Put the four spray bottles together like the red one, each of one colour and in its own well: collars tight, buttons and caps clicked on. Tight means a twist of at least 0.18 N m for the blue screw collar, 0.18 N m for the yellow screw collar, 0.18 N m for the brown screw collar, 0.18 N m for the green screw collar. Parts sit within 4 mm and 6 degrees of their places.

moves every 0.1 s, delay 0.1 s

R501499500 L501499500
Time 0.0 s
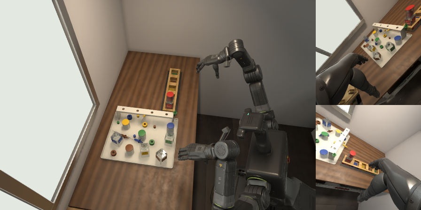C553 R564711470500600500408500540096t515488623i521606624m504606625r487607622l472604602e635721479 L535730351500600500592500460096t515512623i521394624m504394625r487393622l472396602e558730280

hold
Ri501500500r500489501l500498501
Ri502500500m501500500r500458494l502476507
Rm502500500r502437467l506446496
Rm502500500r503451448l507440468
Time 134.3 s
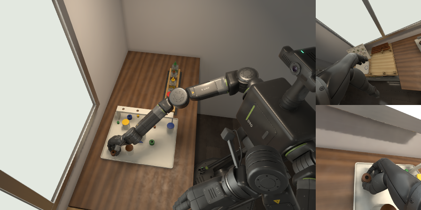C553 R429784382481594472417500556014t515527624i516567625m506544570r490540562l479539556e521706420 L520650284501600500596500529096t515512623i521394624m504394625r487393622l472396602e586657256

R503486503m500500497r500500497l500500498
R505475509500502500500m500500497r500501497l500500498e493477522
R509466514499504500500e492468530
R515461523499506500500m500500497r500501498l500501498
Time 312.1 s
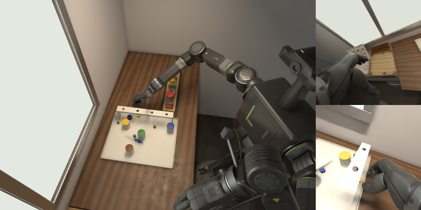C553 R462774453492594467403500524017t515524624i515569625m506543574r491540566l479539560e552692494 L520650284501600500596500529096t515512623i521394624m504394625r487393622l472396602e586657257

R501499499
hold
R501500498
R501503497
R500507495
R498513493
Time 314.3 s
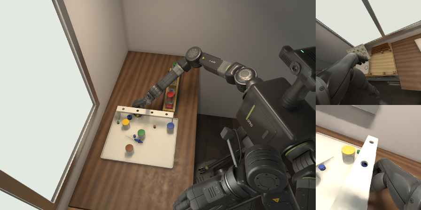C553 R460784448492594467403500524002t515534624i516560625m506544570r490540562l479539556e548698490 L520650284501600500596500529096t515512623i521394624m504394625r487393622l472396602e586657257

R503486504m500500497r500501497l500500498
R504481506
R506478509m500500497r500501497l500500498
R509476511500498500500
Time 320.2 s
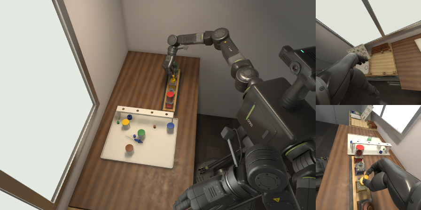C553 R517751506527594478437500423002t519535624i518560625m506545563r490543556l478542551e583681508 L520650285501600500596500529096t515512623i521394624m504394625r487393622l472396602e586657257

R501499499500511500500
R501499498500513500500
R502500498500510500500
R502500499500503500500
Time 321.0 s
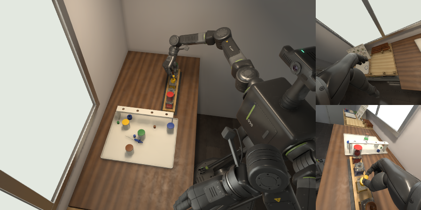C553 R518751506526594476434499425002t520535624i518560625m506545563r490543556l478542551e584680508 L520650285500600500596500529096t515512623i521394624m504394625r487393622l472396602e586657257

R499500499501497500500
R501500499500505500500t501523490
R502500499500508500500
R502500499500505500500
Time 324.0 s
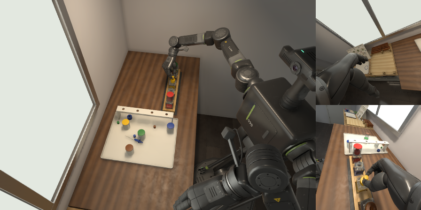C553 R517753506525594475431499427004t519534624i518561626m506545563r490543556l478542551e584680508 L520650284500600500596500529096t515512623i521394624m504394625r487393622l472396602e586657257

Rt500498500i501502500
Rt500497500
Rt498494500i499505500m500499504r500500503l500499503
R501497499t497497500i498503500m500499507r500499504
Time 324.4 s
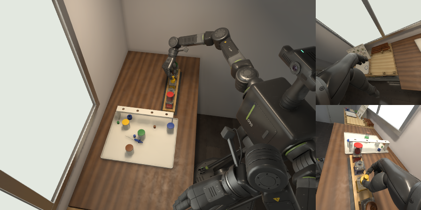C553 R518754506525594476431500428008t519531624i519563626m506545563r490543556l478541551e584680508 L520650285500600500596500529096t515512623i521394624m504394625r487393622l472396602e586657257

R501493497500501501500t496495500i497505500m500499507r500498507l501498506
R501487493501501501500m500500506
R502479483502502502500m500499503r500500503l500500503
R503473473504502504500m500500502r500500502l500500502
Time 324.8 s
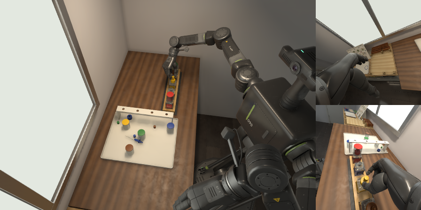C553 R518751505524594477430500428015t515526624i516569626m506543572r490541563l479539557e589679509 L520650285500600500596500529096t515512623i521394624m504394625r487393622l472396602e586657257

R504474461506504506500t500499500m500500502r500500502
R503479452507505507500
R501486447507505507500r500499501l501500501
R498491445508505507500
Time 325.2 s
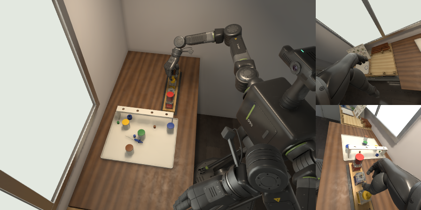C553 R519742488515598484426500433016t515525624i516569626m506543574r490541565l478539559e602673509 L521650284500600500596500529096t515512623i521394624m504394625r487393622l472396602e586657257

R493496445509506507500r500500501
R489499445509506507500
R484501446509506508500e481495500
R480502449509506507500e469502500
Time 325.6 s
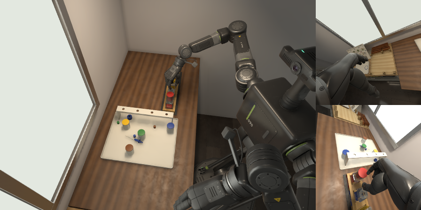C553 R515741467504600497421501439016t515524624i516569626m506543574r490540566l479539559e599669509 L520650285500600500596500529096t515512623i521394624m504394625r487393622l472396602e586657257

R476504450509506507500e460512500
R473506452509506507500
R471509453509506507500
R472513456510506507500
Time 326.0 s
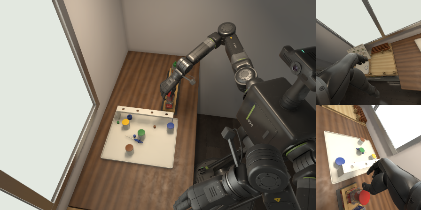C553 R505743447495599510416501445016t515524624i516569626m506543574r490540566l479539559e579677507 L520650285500600500596500529096t515512623i521394624m504394625r487393622l472396602e586657257

R474520458510506507500
R475526460509505506500
R478534467508505505500
R482540473507504504500
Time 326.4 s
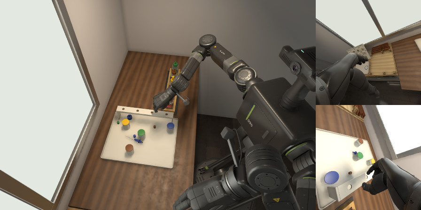C553 R493752430488597522413500452016t515524624i516569626m506543574r490540566l479539559e557692497 L520650284500600500596500529096t515512623i521394624m504394625r487393622l472396602e586657257

R486545480505503503500
R489547486504502502500
R494545492503501501500
R497540496502501501500
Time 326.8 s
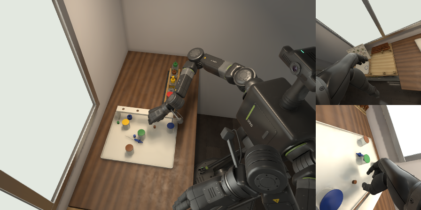C553 R487771422486595529411500455016t515524624i516569626m506543574r490540566l479539559e548705488 L520650284501600500596500529096t515512623i521394624m504394625r487393622l472396602e586657257

R499529499e496512492
R500518500
R500506500
hold
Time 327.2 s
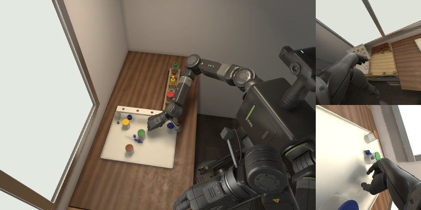C553 R486782421485594531410500456016t515524624i516569626m506543574r490540566l479539559e547709485 L520650284501600500596500529096t515512623i521394624m504394625r487393622l472396602e586657257

R501499501
hold
hold
R501499500
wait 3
R502500504
R503501507
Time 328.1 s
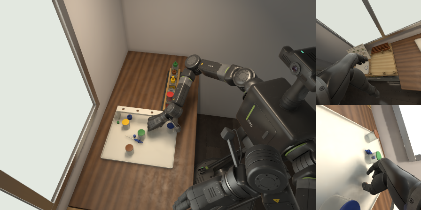C553 R487782421485594531410500456016t515524624i516569626m506543574r490540566l479539559e547709485 L520650284501600500596500529096t515512623i521394624m504394625r487393622l472396602e586657257

R504503510
R505504511t500502500i500497500
R504504510t500505500i500494500
R502502507
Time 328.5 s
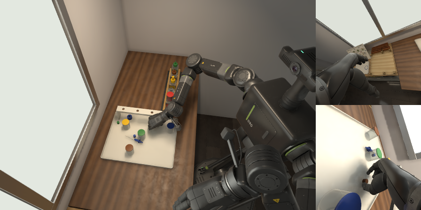C553 R488784426485594531410500456015t515526624i516568626m507543574r490540566l479539559e550708488 L520650284501600500596500529096t515512623i521394624m504394625r487393622l472396602e586657257

R501500503500499500500t500504500i500494500
Rt499504500i500494500
Ri500494500
R501499499500501500500t500504500i501494500
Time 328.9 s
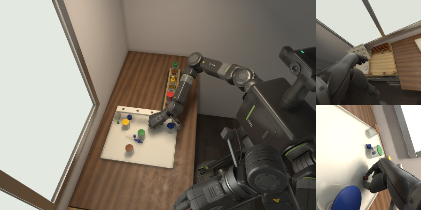C553 R488784427485594530411500455005t515531624i516560626m506543574r490540566l479539559e550707489 L520650284501600500596500529096t515512623i521394624m504394625r487393622l472396602e586657257

Rt501502500i501496499
Rt501506498i501493497m500500498r500500498l500500499
Rt501511497i501489496m500500497r500500497l500500497
Rt501512496m500500497
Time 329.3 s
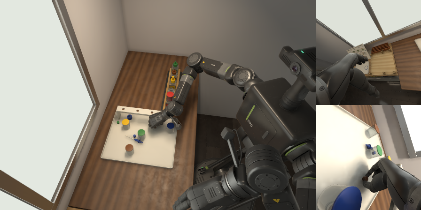C553 R488784427485594531410500456004t515531624i516557625m507543573r490540565l479539559e550708488 L520650284501600500596500529096t515512623i521394624m504394625r487393622l472396602e586657257

Rt501513496i502488496m500500497r500500497l501500497
R500497498m500500497r500500497
R499496496m500500497l501501498
R498491491i502487495m500500497r500500497l500500498
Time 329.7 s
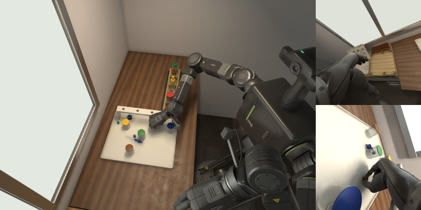C553 R488784427485594531410500456003t515532624i516557626m507543569r491540561l479539555e550708488 L520650284501600500596500529096t515512623i521394624m504394625r487393622l472396602e586657257

R498486488t502513496m500500497l500500498
R498475490m500500497r499500497l500500498
R499465496501501500500
R499456504500503500500m500500497r500501498l500501499
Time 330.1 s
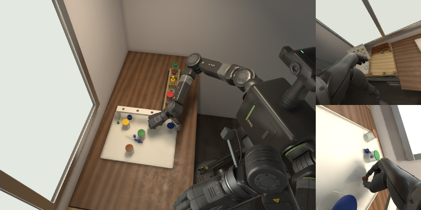C553 R487777423485594531410500456003t515532624i516557625m507544566r490540558l479540553e548706487 L520650284501600500596500529096t515512623i521394624m504394625r487393622l472396602e586657257

R500451511500504500500
R500452522500507500500
R501459531500510500500m500501499r499501499l500501499
R501469541500514500500
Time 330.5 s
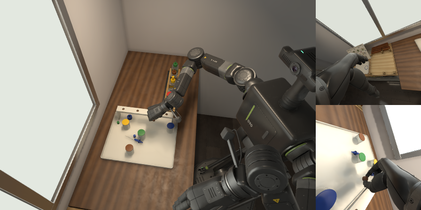C553 R486758429488594532407500463003t515532624i516557625m507544563r490541557l479541552e552697493 L520650284501600500596500529096t515512623i521394624m504394625r487393622l472396602e586657257

R502479547500517500500
R504488552500518500500r500502499
R505493554501519500500
R507495554501519500500
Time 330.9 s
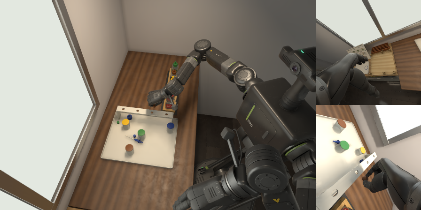C553 R488750449495594533401500486003t515532624i516557625m507545563r490543556l478542551e562689500 L520650284501600500596500529096t515512623i521394624m504394625r487393622l472396602e586657257

R509496554500520500500
R511496553500520500500
R514496553501520500500
R516496553501520500500
